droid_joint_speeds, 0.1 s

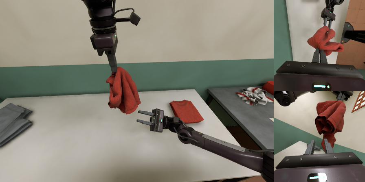R joints 48 45 -86 91 24 60 41, 458 4 237, -8 92 39, 87 -13 47, 32. L joints 154 14 -127 82 -84 60 59, 484 104 483, 7 -5 -100, -99 -11 -7, 3. Torso joints 736. Base. Head 3 39. Camera 141 3 658, 77 4 -63, 5 -100 0

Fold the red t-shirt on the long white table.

[-0.25, -0.38, 0.17, -0.41, 0.37, 0.38, -0.29, 0.70, 0.00, 0.00, 0.00, 0.00, 0.00, 0.00, 0.00, 1.00, 0.000, 0.000, 0.000, 0.00, 0.00, 0.00]
